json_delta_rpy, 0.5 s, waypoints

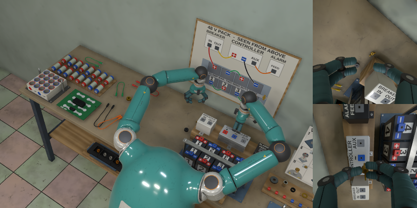R 500 -200 211, 0 0 -100, -100 0 0, 5, tips 0 -14 130, 12 8 130, -12 8 130. L 608 99 149, 0 1 -100, 50 -86 -1, 33, tips 0 26 129, 12 -25 130, -12 -24 130. Base. Camera -743 -345 1603, 61 31 -73, 51 -86 5

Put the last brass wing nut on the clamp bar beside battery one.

{"right": {"position": {"x": 0.0, "y": 0.9, "z": 0.2}, "rotation": {"roll": -0.1, "pitch": 0.0, "yaw": 0.0}, "grip": 0.00, "thumb": {"thumb_x": 0.0, "thumb_y": 3.4, "thumb_z": -1.5}, "index": {"index_x": 0.0, "index_y": -3.5, "index_z": -1.9}, "middle": {"middle_x": 0.0, "middle_y": -4.6, "middle_z": -2.6}}, "left": {"position": {"x": 0.0, "y": 0.9, "z": 0.0}, "rotation": {"roll": -0.1, "pitch": 0.0, "yaw": 0.0}, "thumb": {"thumb_x": 0.0, "thumb_y": -0.1, "thumb_z": 0.0}, "index": {"index_x": 0.0, "index_y": 0.0, "index_z": -0.1}, "middle": {"middle_x": 0.0, "middle_y": 0.0, "middle_z": 0.5}}, "base": {"forward": -4.0, "left": -19.3, "turn_left": -1.8}}
